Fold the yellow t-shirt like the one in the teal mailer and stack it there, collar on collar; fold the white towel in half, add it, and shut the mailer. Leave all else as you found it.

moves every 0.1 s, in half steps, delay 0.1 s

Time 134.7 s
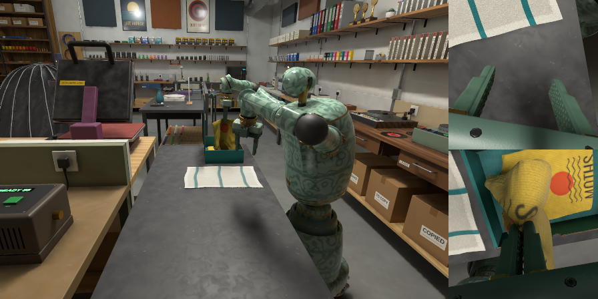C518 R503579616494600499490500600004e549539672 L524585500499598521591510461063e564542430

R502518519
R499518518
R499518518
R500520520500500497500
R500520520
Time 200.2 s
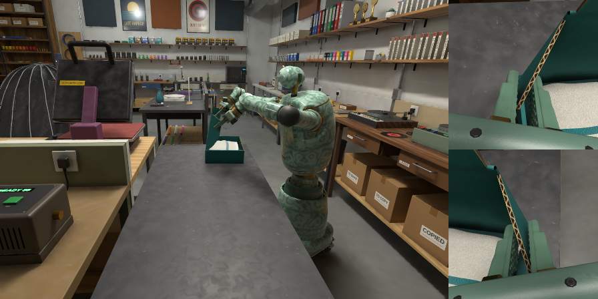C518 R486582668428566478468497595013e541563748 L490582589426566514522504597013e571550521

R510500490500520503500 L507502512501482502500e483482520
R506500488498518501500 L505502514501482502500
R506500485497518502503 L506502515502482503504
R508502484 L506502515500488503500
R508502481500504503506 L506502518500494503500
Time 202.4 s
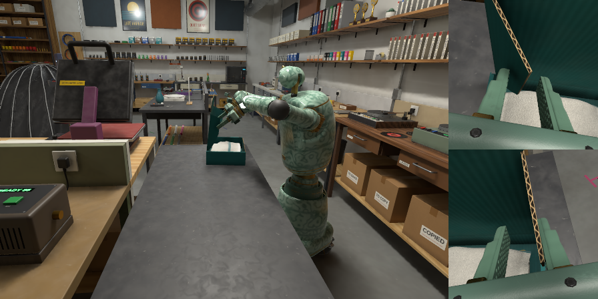C518 R490583657422562490486498599033e533557734 L492583600421562503506503600033e562546531

R510498503502488496500 L504498492
R511498504502488496500 L502498493500504497503
R511496504502488496500 L504498492501504494500
R512496506502486496500 L504498489
R514496505504484495500 L504498489501502494500
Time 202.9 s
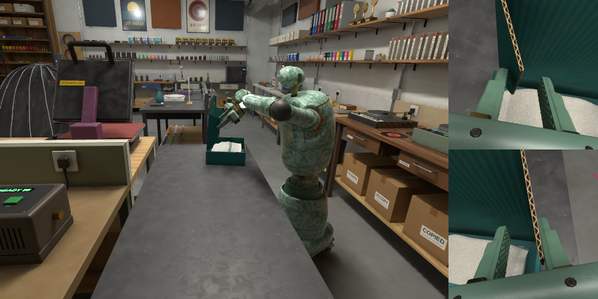C518 R492583658426565483475497597033e535558738 L493583598424564505508502600036e563546529

R514496505504484495500 L506500491501504494504
R512496506504484495500 L506500491501504494500
R512498506502486496503 L504500489499504496500
R512498506502486496500 L503498490499502496500
R511498504502488496500 L504498492500502497500
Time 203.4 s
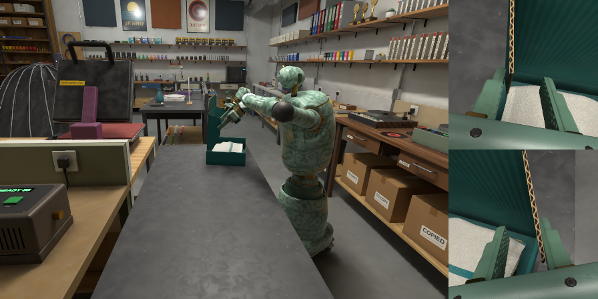C518 R495582660431568475462496592036e538560743 L494583595427568507511502599040e566547527

R511498504502490496500 L505498494500502497500
R510498503503490498500 L505498494500502497500
R507498502 L502498496500502497500
L502498499
hold
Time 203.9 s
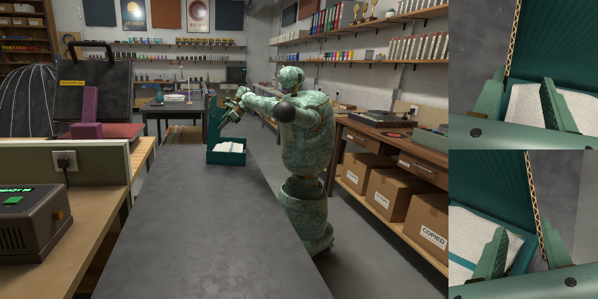C518 R497582661435570471454495589036e540561746 L494583593429570508512501599040e567547525

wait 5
R498498501500500500492 L502500496500500500490
R496498505500500500485 L501500492500500500481
R498498507 L500498490
R498498507500500500492 L499498488500500500490
R496500508 L499498488
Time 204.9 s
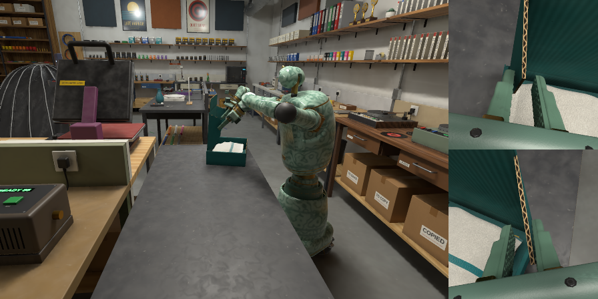C518 R496582662435570471455495589021e540561747 L494583592429570508512501599021e568547524

R497500510500500500494 L500498490500500500495
R497498510 L500498490
R498498507 L500498490500500500497
hold
hold
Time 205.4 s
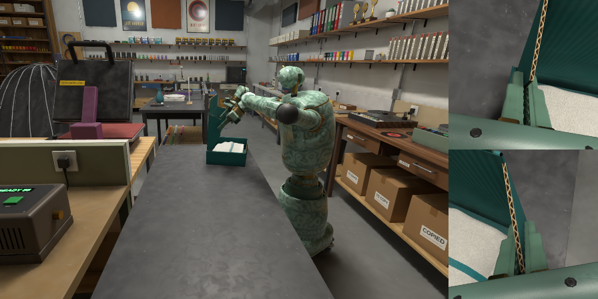C518 R495582664435570471455495589005e541561748 L494583589429570508512501599003e570548523

hold
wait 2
R500500500500504500500 L501500502500500503500
R497500500500506500500 L502500503500498503500
R494500499500508503500 L502500503500496503500
R493498500500510503500 L501500504500496503500
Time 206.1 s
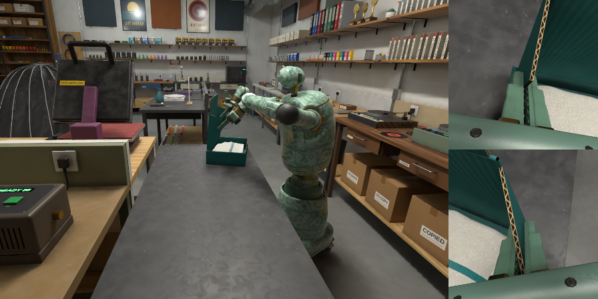C518 R495582664434570472457495590005e541561748 L494583589428569508511500599002e570549522

R494498499500510503500 L501500504500496503500
R494498499500512503500 L502500503500494503500
R492500499500512503500 L504500505500494503500
R490500500500514503500 L502500506500494503500
R490500500498514504500 L500500507500494503500
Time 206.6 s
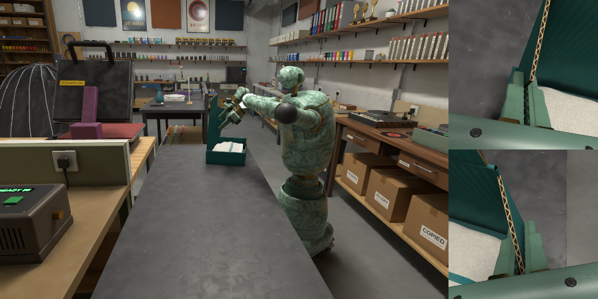C518 R493582663430568479466495594006e539560745 L494583590427568504506500600002e568548524

R492500499498514504500 L502500506498494504500
R489500498497514502500 L502500506498494504500
R489500498498516501500 L502500506498494504500e494486509
R489500498500516503500 L500502507498494504500
R489500498498516504500 L500502507498492504500
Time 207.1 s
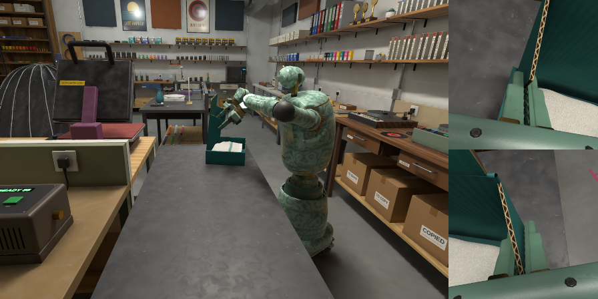C518 R490582663427567487479496598006e537558741 L494584591425566500500500600002e566546526

R489502498498516504500 L502502509500492503500
R489502498497516502500 L502502509500494503500
R488500497497514502500 L502502506498496504500
R489500498498512504500 L500502507498496504500
R489500498500512503500 L500502507498496501509
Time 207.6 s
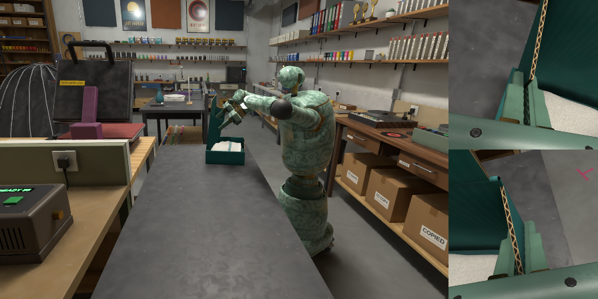C518 R487583663424564495492498600006e535557737 L495584593423564495493500600003e564545529

R490498497498512501500 L500502507498496501500
R492498496498512501500 L500504507500496503500
R493500498500510503500 L502504506500496503500
R493500498500508503500 L502504506500496500500
R493500498498508501500
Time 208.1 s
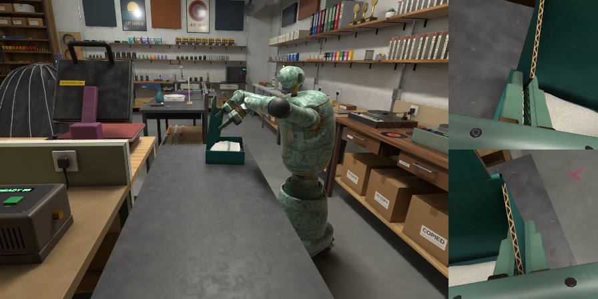C518 R484583662422563502502500600006e533555733 L495584594422562491489500599004e562544532

R496500498498506501500 L501502504
L500502503500500500500
hold
hold
hold
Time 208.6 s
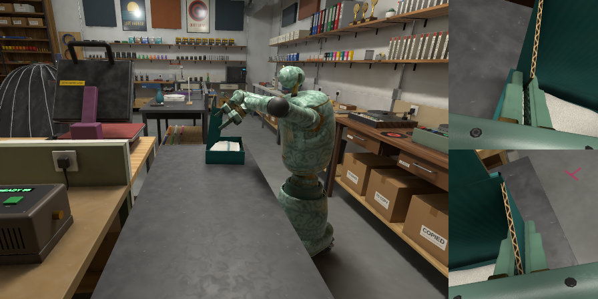C518 R484583662422563504506501600006e533555731 L495584595422561490487500599004e561543533

R504500499500500503500 L503504500
R507500500499500506500 L507506500500504500500
R509502498500500507500 L509508498500506500500
R510502497500502507500 L509508498500508500500
R512502499500502507500 L510508500500508500507
R512502499500502510500 L512510499500506500500
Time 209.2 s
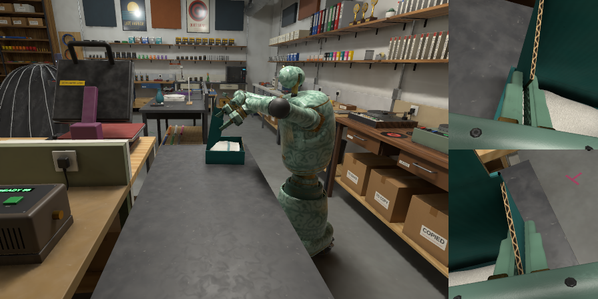C518 R485583662419559504506501600006e533555731 L496585595421561492490500599004e562544531

R512502499500502510500 L512510499500506500500
R513502498500502510500 L512510499500508500500
R513504498500502510500 L513512498498508501500
R515504496501502512500 L513512498498508501500
R516506498500502513500 L513514498498508501500
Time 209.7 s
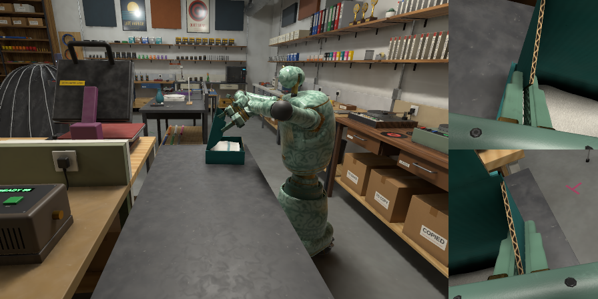C518 R488584662414552506508503600006e532555731 L499587594419559495494500600004e564546528

R513506498498502511500 L513514498498508501500
R513506498500502510500 L513514498497508500500
R513506498500502510500 L510512497497508500500
R512506499500500510500 L510512497497508500500
R510506497500500510500 L510512497498508501500
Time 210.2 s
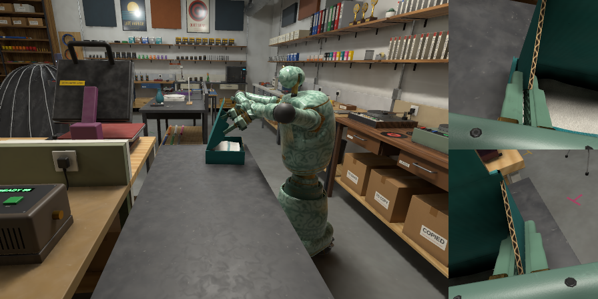C518 R491585662410542508510504599006e531556729 L502590593418557499500501600004e567548525

R510506497499502508500 L509512498498506501500
R509504498500502507500 L509510498497506500500
R509504498499500506500 L507510500497506500500e506490501
R508504497499500506500 L506510498e507482502
hold
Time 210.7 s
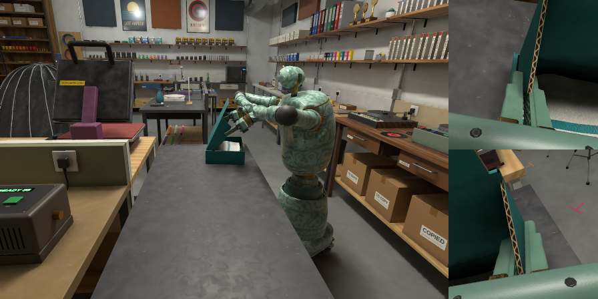C518 R493587662407535508511505599006e531557727 L503592592417556502504503600004e569549523

L503504500499502498500
hold
hold
L498502501
R496500498 L496502501 B498500500
R490500497 L490502500 B495500500
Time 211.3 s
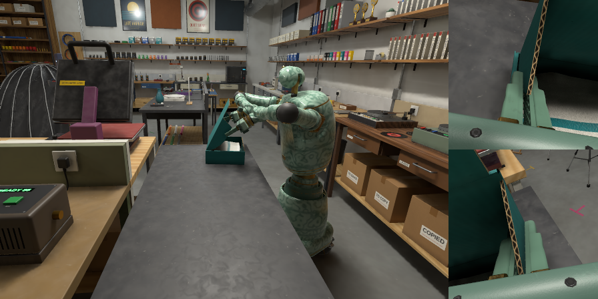C518 R494587662406534509511506599006e530557727 L504592592417556502505504600003e570548523

R485502496 L484502499 B491500500
R479500496 L480502500 B489500500
R476500495 L476502498 B488500500
R474500495 L473502498 B486500500
R471500495 L470502497 B485500500
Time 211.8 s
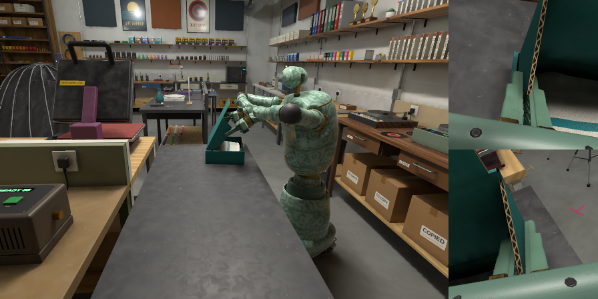C518 R493587662406534508511506599006e535559728 L504592592417556502505504600004e573548524

R471500495e499498496 L469502499 B484500500
R469500496 L469502499e494498505 B484500500
R472500496 L472502499 B485500500
R475498497 L474500499 B487500500
R476498495 L477500500 B488500500
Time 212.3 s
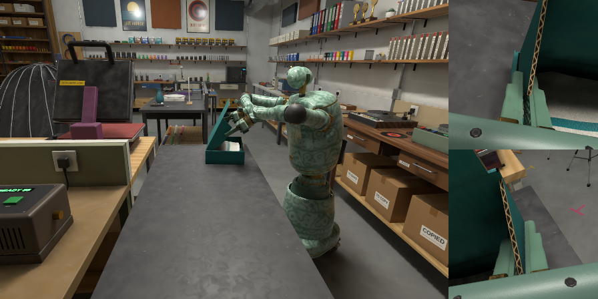C518 R494587662406534508511506599006e543559728 L504593592417556502505504600004e579549526

R479500496 L482502499 B490500500
R488500497 L486502498 B492500500
R493500498 L490502500 B495500500
R496500498
hold
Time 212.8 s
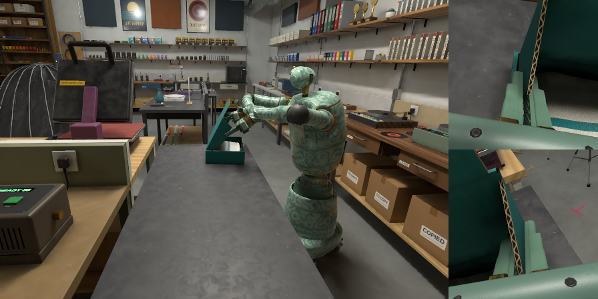C518 R494587662406534508511506599006e547560729 L504593592417556502505504600004e582550528

hold
hold
R504502499501500502500 L503506500
R507502500 L506508501
R509504498501500504500 L508512501
R510506500499502506500 L508514501
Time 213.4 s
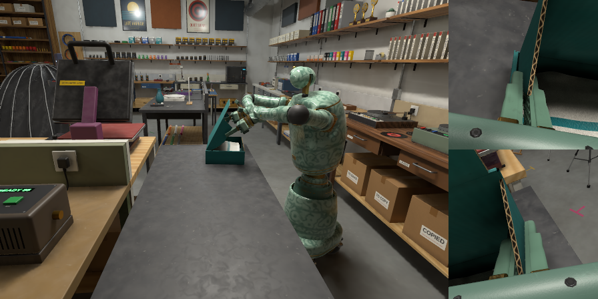C518 R494587662406533508511505599006e547560729 L504593592417555502505504600004e582550528

R512508499499500506500 L508518501
R513508498501500504500 L510518500
R514508499501500504500 L510520500
R514508499501500504500 L510520500
R512510499499500506500 L510518503e500490503
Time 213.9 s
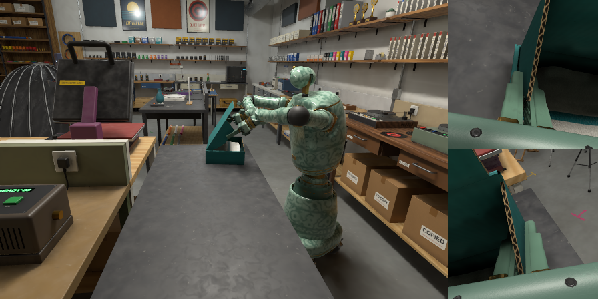C518 R497589662405528509511506599006e547563728 L506596592417555502505504600004e583552527

R512508499501500504500 L507518502e499476508
R510508500501500504500 L507516502e500468510
R509506498 L506514501e500472510
Le500478507
R502502499
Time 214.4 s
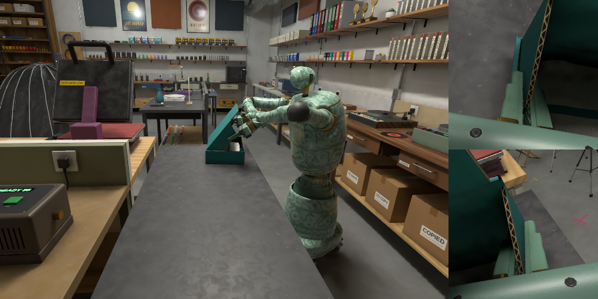C518 R499592662403524509510506599006e546565728 L508599592417555502505504600004e583547529

hold
hold
R503502500501500502500 L503506500500502497500
R504504499 L504510499501502494500
R507506500500500503500 L506514501501502492500
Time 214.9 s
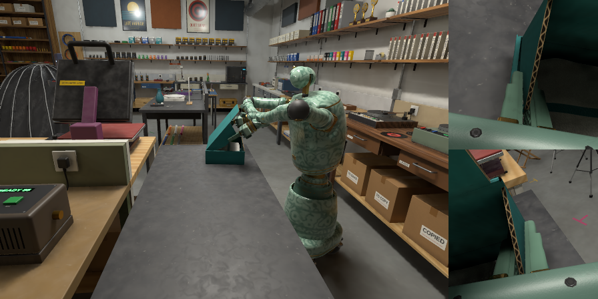C518 R500592662403524509510506599006e546566727 L508600592417556502505504600004e583545529

R507508500 L506514501500502490500
R507508500500500503500 L504514502500502490500
R506506498501500502519 L504512502500502493500
L504508502501502494500
Re500512500
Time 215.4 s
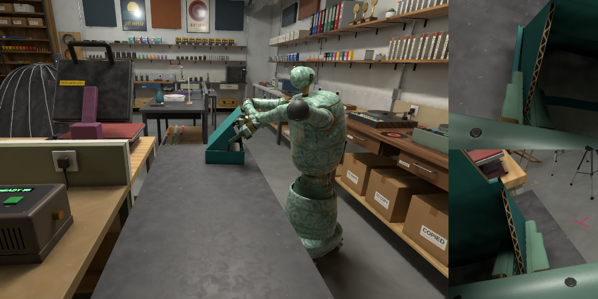C518 R501594662403522508510506599022e546568727 L509602592420560502505504600004e583545529

hold
R501500502500502500525 L501502502
hold
hold
hold
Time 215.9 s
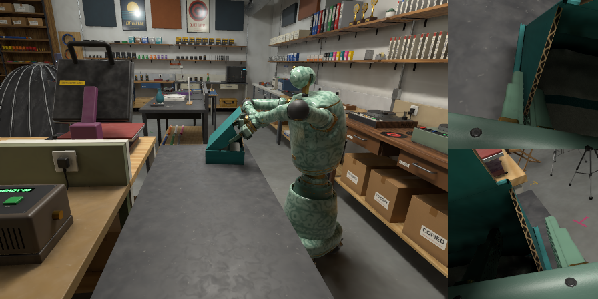C518 R501594662403522509511506599050e546570727 L509603592421561502506504600003e583545529

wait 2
R520496500500496497497
R537490499504494495500e502494506
R546488501506494491500e501492504
R543486500506494491500e501492504
R540486500504492492500e502492506
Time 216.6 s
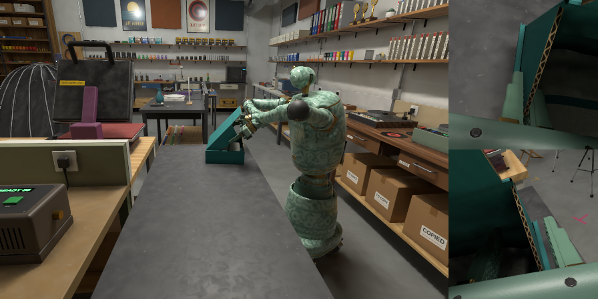C518 R508593662403525506508504600047e546569728 L509603592421561502506504600003e583546529

R538484501504494492497e501486504
R538480501504496489500e499480498
R538476501502498489497e500468493
R538474501500500487500e501444492
R535472503500500487497e507424492
